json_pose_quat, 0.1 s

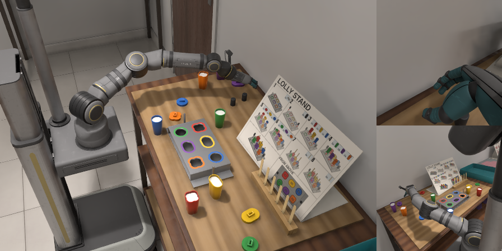R 764 13 73, 58 34 -74, 50 -86 0, 37, tips 13 14 105, 20 64 105, 5 64 105. Base. Camera 49 -1163 1046, 25 70 -67, 94 -34 0
{"arm": {"position": [0.764, 0.013, 0.073], "rotation": [0.095, -0.901, -0.243, -0.347], "gripper": 0.037, "thumb": [0.013, 0.014, 0.105], "index": [0.020, 0.064, 0.105], "middle": [0.005, 0.064, 0.105]}, "base": [0.000, 0.000, 0.000]}

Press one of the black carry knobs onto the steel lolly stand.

{"arm": {"position": [0.762, 0.011, 0.074], "rotation": [0.093, -0.903, -0.244, -0.341], "thumb": [0.013, 0.015, 0.105], "index": [0.020, 0.063, 0.106]}}
